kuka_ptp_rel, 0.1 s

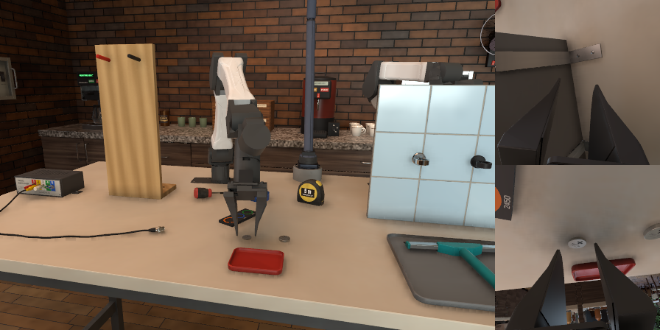R joints 19 26 98 26 98 13, 495 -165 18, 50 3 -86, -6 100 0, 37. L joints -28 -37 130 77 52 30, 208 240 164, 41 -48 -77, -67 42 -62, 37. Camera 1183 -95 333, -97 -10 -24, -10 99 0

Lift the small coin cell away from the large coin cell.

R: PTP_REL {A1 0.00, A2 0.05, A3 0.06, A4 -0.12, A5 0.01, A6 0.00}
